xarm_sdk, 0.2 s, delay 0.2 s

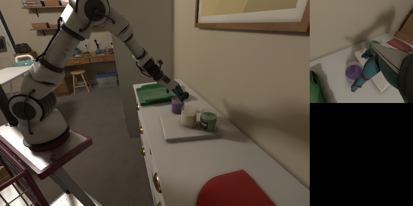R 820 -445 122, 42 -8 -90, -20 -98 -1, 96, tips 15 -12 123, 21 102 125, 4 106 125, -13 107 122. Camera 74 -806 497, 73 50 -46, 54 -84 -5
arm.set_servo_cartesian([819.7, -445.0, 121.9, -179.6, -25.2, -11.9])
arm.set_gripper_position(850)
arm.move_thumb(14.7, -12.3, 122.9)
arm.move_index(20.5, 101.6, 125.5)
arm.move_middle(3.7, 106.1, 125.4)
arm.move_ring(-12.8, 107.1, 121.9)

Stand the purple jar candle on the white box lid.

arm.set_servo_cartesian([840.0, -449.1, 74.1, -179.6, -25.2, -11.9])
arm.move_thumb(14.7, -11.8, 123.4)
arm.move_index(20.7, 105.8, 123.8)
arm.move_middle(3.7, 106.2, 125.4)
arm.move_ring(-12.0, 106.5, 121.9)
